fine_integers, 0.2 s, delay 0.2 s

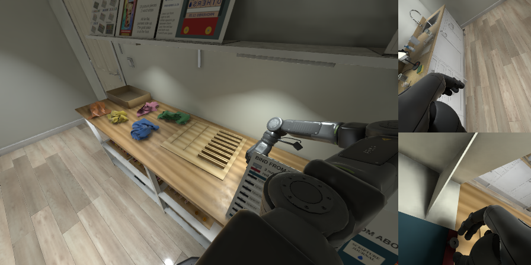R 155 -527 81, 0 -1 -100, 13 99 -1, 28, tips 15 25 124, 24 68 125, 6 68 125, -10 40 66, -22 39 59. L 275 381 343, 0 0 -100, -87 -50 0, 96, tips 15 12 123, 21 -106 124, 4 -106 125, -13 -107 122, -28 -104 102. Base. Head -43 39. Camera 52 -60 618, 57 -53 -62, -68 -73 0
15547,-52734,8110,-2099,-31338,86,2778,1489,2548,12391,2385,6829,12530,635,6823,12512,-1010,3988,6609,-2165,3931,5928,27547,38053,34344,-27192,15682,-15,9600,1507,1202,12308,2108,-10566,12423,399,-10619,12530,-1252,-10690,12154,-2813,-10437,10222,0,0,0,-7533,6726

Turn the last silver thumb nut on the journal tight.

15327,-52658,8048,-120,-31426,31,2856,1457,2567,12408,2386,6854,12533,612,6770,12508,-1014,3979,6604,-2140,3935,5938,27522,38061,34346,-27189,15681,-26,9600,1507,1201,12308,2108,-10565,12424,399,-10619,12530,-1252,-10690,12154,-2813,-10437,10222,-12,1,0,-7506,6718
